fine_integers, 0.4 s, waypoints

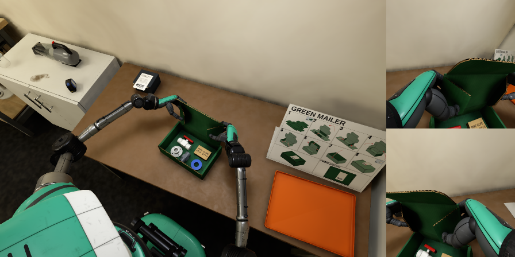R 630 -2 187, 1 79 -61, 100 1 2, 32, tips 14 18 124, 21 68 125, 4 64 125, -13 62 121, -28 62 109. L 639 168 177, 0 -79 -62, -100 0 -1, 29, tips 14 -16 124, 21 -63 125, 4 -59 125, -13 -57 122, -27 -64 109. Base. Camera 240 -224 1027, 36 32 -87, 56 -83 -7
63031,-231,18724,-16630,-16958,-8421,3239,1446,1845,12413,2140,6804,12542,418,6365,12529,-1258,6167,12143,-2780,6218,10934,63873,16804,17735,16766,-16869,8269,2937,1407,-1631,12392,2053,-6264,12519,401,-5872,12538,-1260,-5662,12224,-2705,-6408,10929,0,0,0

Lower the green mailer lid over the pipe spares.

63001,3,18635,-16648,-16942,-8432,0,1890,6008,10957,1968,4553,11764,418,5289,12034,-1256,5998,12134,-2775,6273,10933,63986,16691,17591,16794,-16854,8286,2465,1513,-1709,12396,2052,-5520,12524,398,-5757,12456,-1260,-5462,12124,-2706,-5599,10932,-6,-5,0
